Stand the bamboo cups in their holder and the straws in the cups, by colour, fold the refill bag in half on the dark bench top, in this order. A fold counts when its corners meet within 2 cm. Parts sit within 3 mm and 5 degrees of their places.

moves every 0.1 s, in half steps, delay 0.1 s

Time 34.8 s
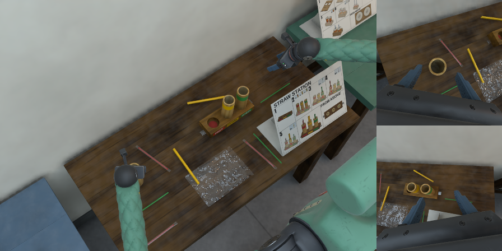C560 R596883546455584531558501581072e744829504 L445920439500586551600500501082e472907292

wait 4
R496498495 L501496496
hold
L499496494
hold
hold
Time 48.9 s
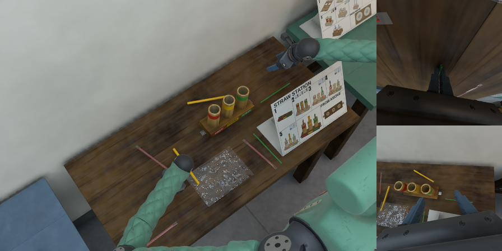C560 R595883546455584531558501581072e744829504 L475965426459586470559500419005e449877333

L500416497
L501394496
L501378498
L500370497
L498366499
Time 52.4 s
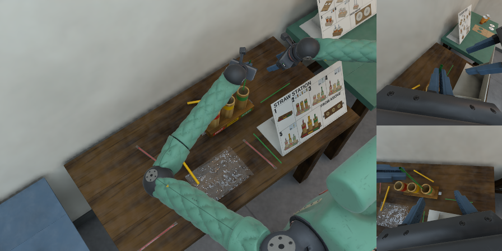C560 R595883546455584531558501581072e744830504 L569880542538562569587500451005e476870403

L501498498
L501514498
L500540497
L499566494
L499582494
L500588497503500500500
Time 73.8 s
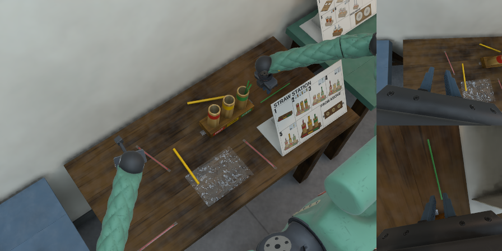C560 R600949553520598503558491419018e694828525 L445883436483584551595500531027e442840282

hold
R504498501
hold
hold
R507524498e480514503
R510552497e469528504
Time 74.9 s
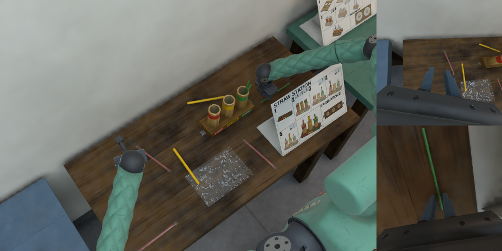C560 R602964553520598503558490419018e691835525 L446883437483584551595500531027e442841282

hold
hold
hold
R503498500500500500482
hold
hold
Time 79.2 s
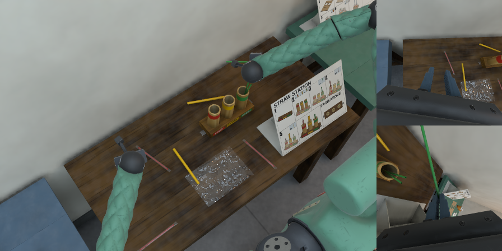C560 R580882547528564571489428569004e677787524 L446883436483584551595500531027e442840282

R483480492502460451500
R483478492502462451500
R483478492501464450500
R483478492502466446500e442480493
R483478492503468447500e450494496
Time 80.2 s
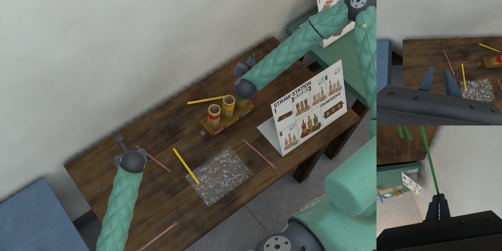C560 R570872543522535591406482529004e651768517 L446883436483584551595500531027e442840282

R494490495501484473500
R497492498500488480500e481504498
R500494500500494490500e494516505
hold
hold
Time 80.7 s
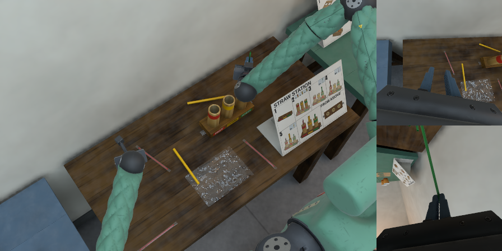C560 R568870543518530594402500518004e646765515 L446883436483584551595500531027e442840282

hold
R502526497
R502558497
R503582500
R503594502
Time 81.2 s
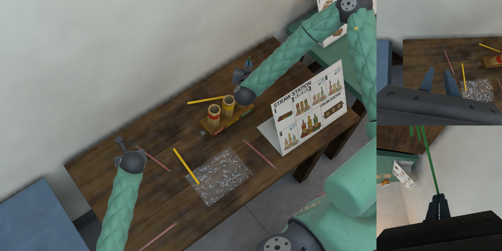C560 R568878542518530594402500519004e644769516 L446883436483584551595500531027e442840282

R503600500
R504598498
R505598496
R504596498
R504584498
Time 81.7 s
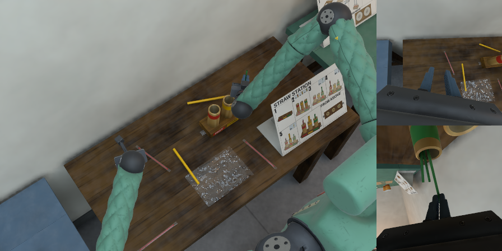C560 R568905543518530594402500519004e634788520 L446883437483584551595500531027e442840282

R504574498
R503556500
R503540500
R503520500
hold
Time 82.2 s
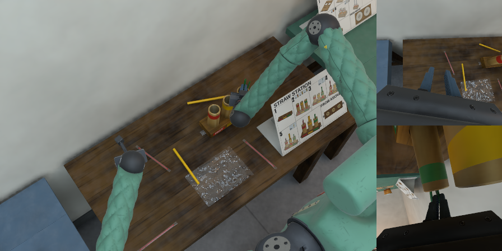C560 R568922542518530594402500519004e628802521 L446883437483584551595500531027e442840282

hold
hold
R503498500500500500522
R503498500
hold
hold
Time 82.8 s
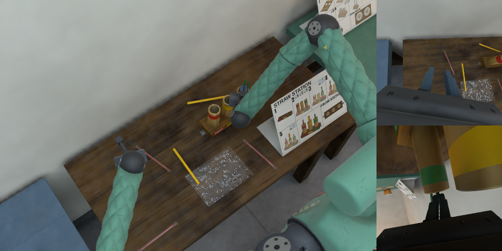C560 R568922542518530594402500518010e628803521 L446883436483584551595500531027e442840282

hold
hold
hold
R498478476 L515520507500494500508
R494454455 L528546516500488500500
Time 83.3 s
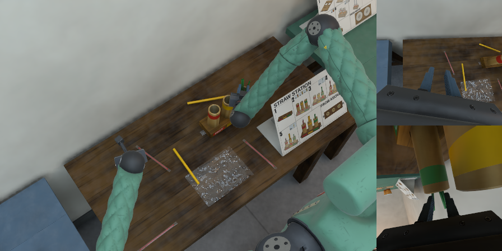C560 R568922542518530594402500518026e628803521 L446883436483584551595500531027e442840282

R491424443 L540570523500482500500
R498404448497498500500 L548584527500478500500
R515396484486488499500 L552592530500476500500
R537396521472478496500 L556596533499474502500e505574572
R551400545465470496500 L560596534500474503500
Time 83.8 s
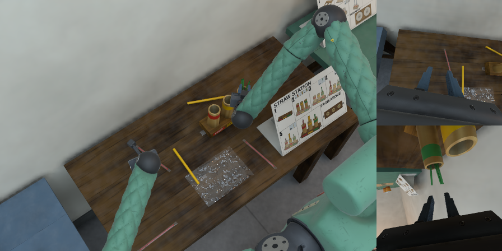C560 R567902532514535593401501514026e633787520 L455903443476584548588499547035e442853293

R560404554461468495500 L560598534500474500500
R557410554460468497500 L555596530500476500500
R552412550461468498500e689454472 L549594528500476500500
R547416544464470497500e676482469 L543586526499478502500
R547416544465470496500e659498464 L544582524499480502500
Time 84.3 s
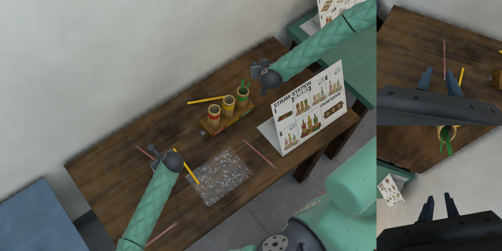C560 R581878545491564576401505484026e683762515 L469929452465584541575499566035e447873310

R544424542470472497500e637522470 L538572522500480500500
R537436534474476498500e610546482 L532558517500484500500
R530452523480482497500e576552493 L523540513502488501500
R522464517484488498500e546548500 L517530508502492501500
R512478507491494498500e519532505 L509516502500496500500
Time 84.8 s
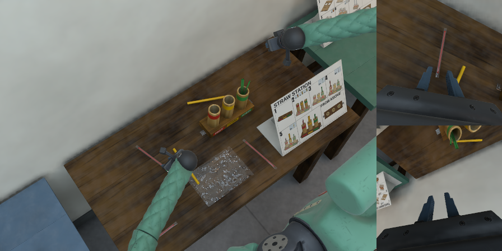C560 R591860555478582553408501461026e720769508 L479947457459584534564500577035e454888322

R503488500 L501504498
hold
hold
hold
hold
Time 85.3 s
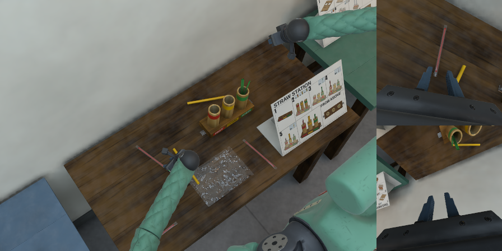C560 R593858556477584549409500459026e725773507 L480949458458585533562500578035e455889323

hold
hold
hold
R496496495 L496498495
hold
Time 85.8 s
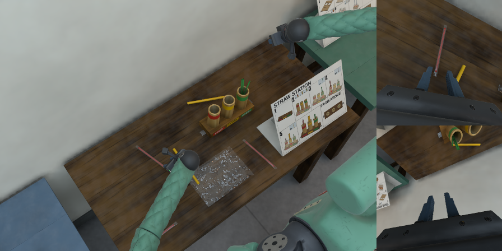C560 R593858557477584549409500459026e725773507 L480949458458584533562500578035e455889323

hold
L498498499
hold
L498504499
L490524503
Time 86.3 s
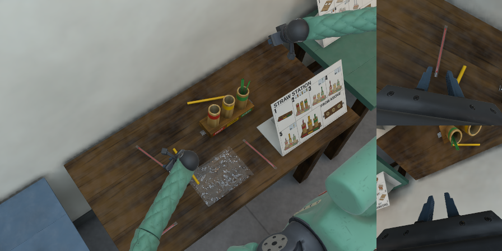C560 R592858556477584550409500459026e724773507 L479949458458585533562500578035e455889323

L483546509e509512515
R498498496 L481558511e511516516
L484556508e512518517
L492546504
L497528500
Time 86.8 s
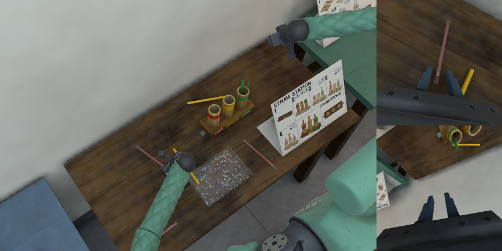C560 R592858556477584550409500459026e724773507 L475961461458585533562500578035e457892325

L501514496
hold
hold
hold
L500498497500500500466
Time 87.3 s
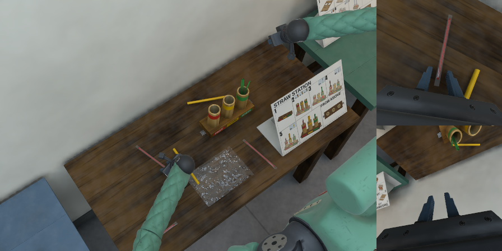C560 R592858556477584550409500459026e724773507 L475965461458584533562500578034e458894325

hold
hold
hold
hold
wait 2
L498498499
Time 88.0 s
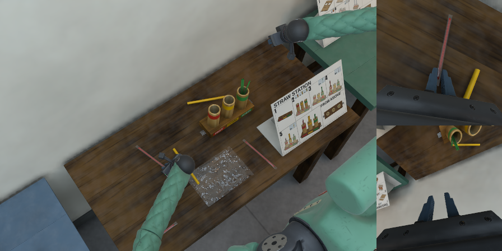C560 R592858556477584550409500459026e724773507 L475965461458584533562500578011e458894325

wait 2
L500494497
L501474498
L504450501501498498500
L514424511501492488500
L527410521500486477500
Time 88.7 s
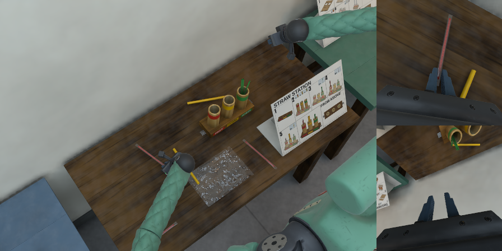C560 R592858556477584549409500459026e724773507 L476960461458584534562499578011e457892325

L544410534500478467500e501494554
L554420544499470462500
L559426551500468457500
L562426551500468454500
L560424549501468456500
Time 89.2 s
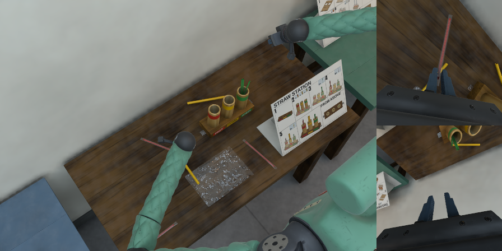C560 R592858556477584549409500459026e724773507 L487939471478594527541483590011e458892336

L560424549501468456500
L560424549501470456500
L559424551500470457500
L561422552500468457500
L561424552500468457500
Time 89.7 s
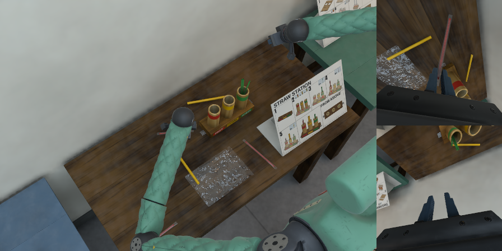C560 R592858556477584550409500459026e724773507 L503919486510596526504473596011e466898353

L562422553501468456500
L560420554501468456500
L558420552501468456500
L560418554501468456500
L558422552503470457500
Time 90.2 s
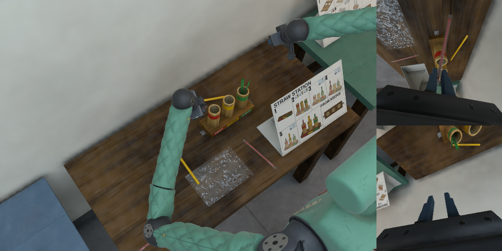C560 R592858556477584549409500459026e724773507 L519899501539586534465480591011e477903368

L552426550503472460500
L545434543503474464500
L539444535500478470500
L528456526500484477500
L519466517501488483500
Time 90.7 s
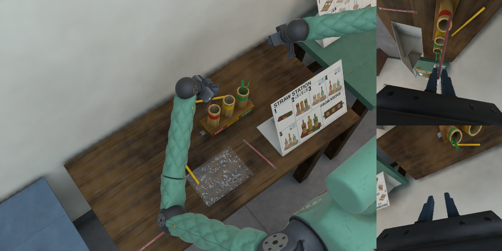C560 R592858556477584550409500459026e724773507 L533881514556569547439495579011e489908380

L509480507
L503492500
hold
hold
L501526496
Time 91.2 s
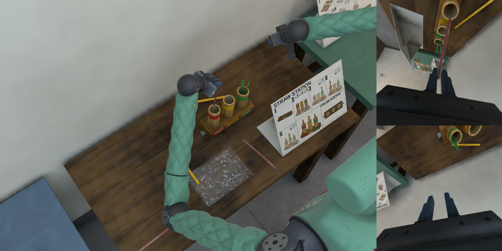C560 R592858556477584550409500459026e724773507 L535877517558564550435500576011e492909383

L501556496
L500580497
L498588496
L498592496
L501592496
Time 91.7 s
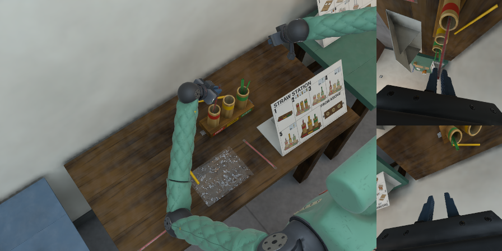C560 R592858556477584550409500459026e724773507 L535892517558564550435500576011e494914377

L501582498
L500568497
L500554497
L500538497
L500516497
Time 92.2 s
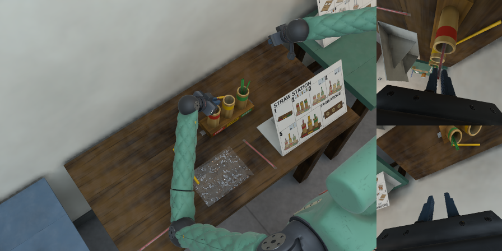C560 R592858556477584550409500459026e724773507 L535914517558564550435500576011e498921370

hold
hold
hold
L500498497501500498522
hold
hold
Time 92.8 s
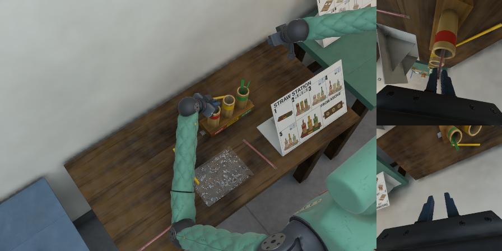C560 R592858556477584550409500459026e724773507 L535916517558564550435500576016e499922369

hold
hold
hold
L482474481e493496502
L463450466e478488493
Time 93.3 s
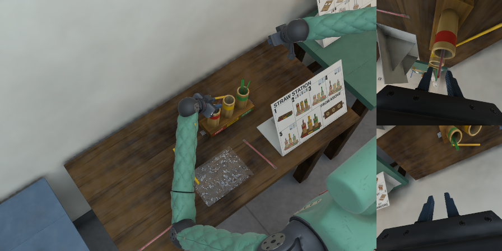C560 R592858556477584550409500459026e724773507 L535916517558564550435500576033e499922369

L451420455500500503500e463476492
L454408452501504506500
L461420442503518515500
L471450437508532526500
L477468434510540533500
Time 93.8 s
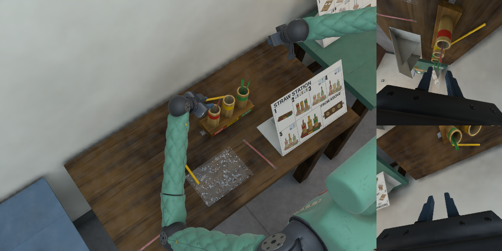C560 R592858556477584550409500459026e724773507 L525898505557567548439495579033e488916365

L480476434511542534500
L479482436511542534500
L479482436510542536500
L479480436509542535500
L479482436509542535500
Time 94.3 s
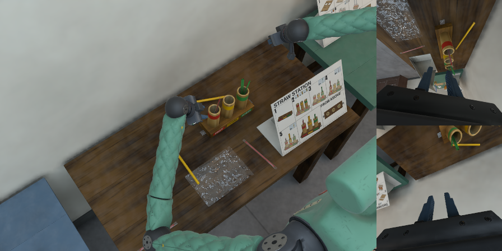C560 R592858556477584550409500459026e724773507 L519892489549580535477473593033e474905358

L479484433507544533500
L480486434507544531500e466466481
L479486436505544529500
L477488434504546528500
L477490434502548527500e461450475
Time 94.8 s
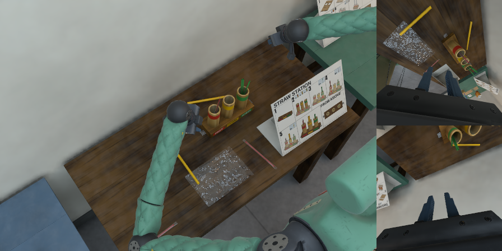C560 R592858556477584549409500459026e724773507 L514889472535591524525466591033e462894350

L479492433500550526500e449430468
L477492434499548524500e453430469
L477494434497548523500e459432471
L479498436496550522500e459428471
L477502434494550521500e460424469
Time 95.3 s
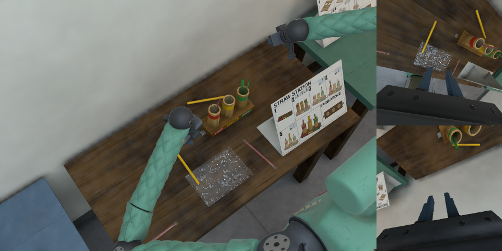C560 R592858556477584550409500459026e724773507 L508887455520597512568477569033e450877340

L477508434493550519500e466430469
L477516434491550518500e480452474
L479526433489552517500e485462473
L479534433488550516500e484454472
L477542434486550515500e488468470
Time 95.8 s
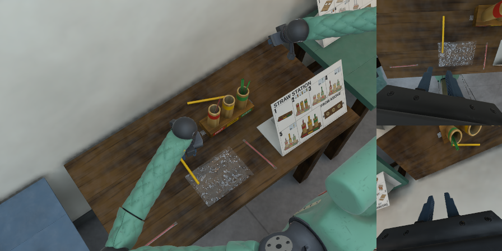C560 R592858556477584550409500459026e724773507 L502892438505600498595496530033e442861329

L476552433485552513500e495486471
L479566433483552512500
L477572434481550511500
L479580436479548507500
L479586436479548507500
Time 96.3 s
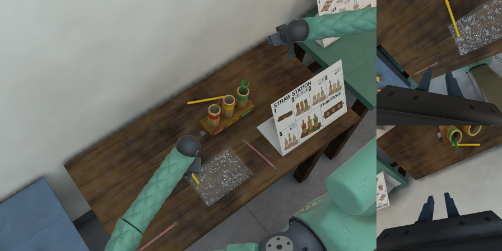C560 R592858556477584550409500459026e724773507 L496907421489598485598509483033e440857319

L479592436478548508500
L481594437477548507500
L479596438477548507500
L480588441479544507500
L482574451482536507500e504510498
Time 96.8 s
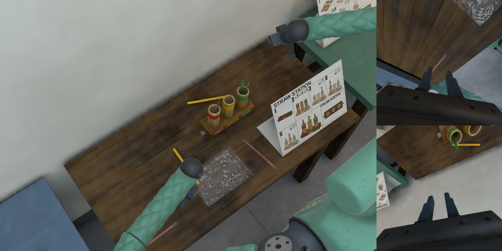C560 R592858556477584550409500459026e724773507 L491933404473593473580506440033e442860312

L485562461485530506500
L491544473489524504500
L494532478492518501500
L497516488
hold
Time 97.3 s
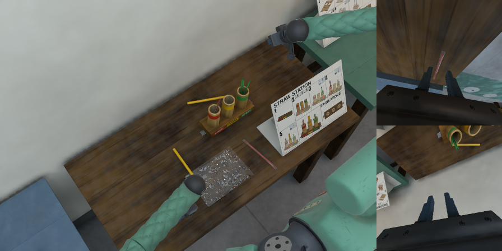C560 R592858556477584550409500459026e724773507 L487948395462588470561500421033e443862310

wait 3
L501498498
hold
L501498498
L501498498
hold
hold
L492524491
L485548483
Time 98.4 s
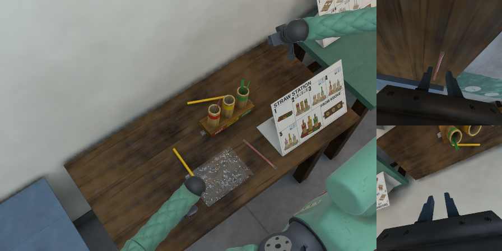C560 R592858556477584550409500459026e724773507 L487949395462588470561500421033e443863310

L483560482
L485558486502500501500
L493548489
L498532496
L501514498500500500500
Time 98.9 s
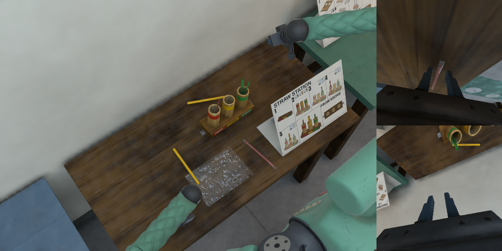C560 R592858556477584550409500459026e724773507 L484964391461587470561500421033e445867308

hold
L500498497
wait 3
L501498498500500500468
hold
hold
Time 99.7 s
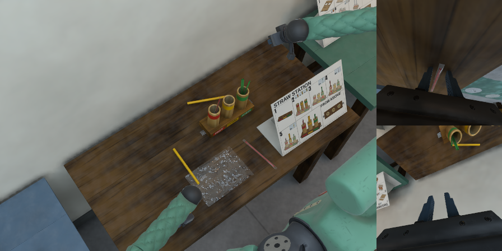C560 R592858556477584550409500459026e724773507 L484965391461587470561500421033e445868308

hold
hold
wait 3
L500474497
L500448497
L501420498
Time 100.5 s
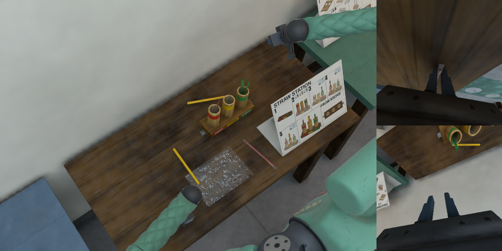C560 R592858556477584550409500459026e724773507 L484964391461587470561500421011e445867308

L501400498
L501384498e484452495
L500374500
L500368500
L500374497
